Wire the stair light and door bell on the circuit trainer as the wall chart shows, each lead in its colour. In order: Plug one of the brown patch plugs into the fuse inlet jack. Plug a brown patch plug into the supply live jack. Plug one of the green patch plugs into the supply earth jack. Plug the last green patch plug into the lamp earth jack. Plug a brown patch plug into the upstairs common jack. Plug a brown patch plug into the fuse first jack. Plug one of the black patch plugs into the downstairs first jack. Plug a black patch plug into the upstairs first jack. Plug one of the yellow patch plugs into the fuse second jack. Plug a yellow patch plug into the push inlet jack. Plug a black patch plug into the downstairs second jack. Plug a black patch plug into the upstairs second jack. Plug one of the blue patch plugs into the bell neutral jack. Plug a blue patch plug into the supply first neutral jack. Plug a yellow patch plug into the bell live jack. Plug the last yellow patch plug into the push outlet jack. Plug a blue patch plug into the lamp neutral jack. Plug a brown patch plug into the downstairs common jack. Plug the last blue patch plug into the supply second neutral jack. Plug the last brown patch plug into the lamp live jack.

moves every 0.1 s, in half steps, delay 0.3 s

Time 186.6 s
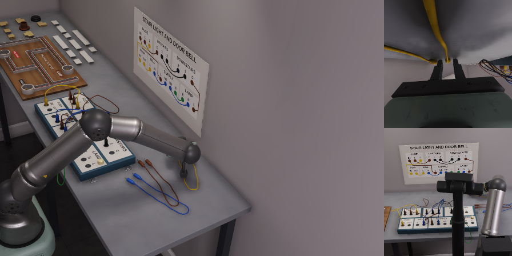C536 R508788613480553582403500476026e445714539

hold
hold
hold
hold
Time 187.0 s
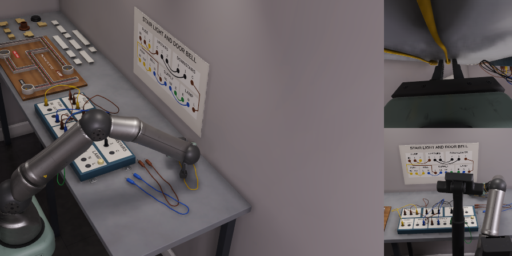C536 R508789613480553582403500477012e445714539

hold
R500484500498498499500
R497466501494496498500
R490440504484492496500
R480420507476488494500
R466410514473486491500
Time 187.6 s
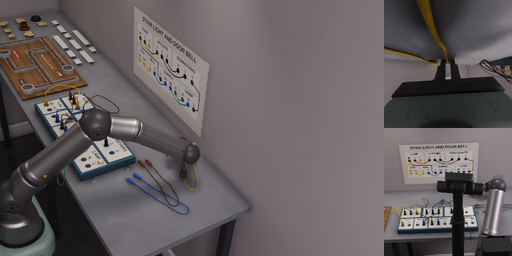C536 R508786613480554582403500476011e443713539

R453414519473486491500
R436424528472484490500
R425436534472484488500
R417450539472486488500
